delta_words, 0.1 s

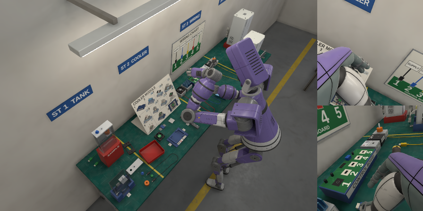R 375 1398 1371, -58 71 40, 56 0 83, 20, tips 15 23 124, 16 72 126, 6 44 74, -10 40 66. L 258 995 1118, 19 60 77, 98 -12 -15, 96, tips 15 12 123, 21 -106 124, 4 -106 125, -13 -107 122. Base. Camera 1454, 0 78 63, 100 1 0

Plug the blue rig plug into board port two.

R right 8 down 5 near 5 open 1t500500501i500500500m500500500r500500500 B500500500
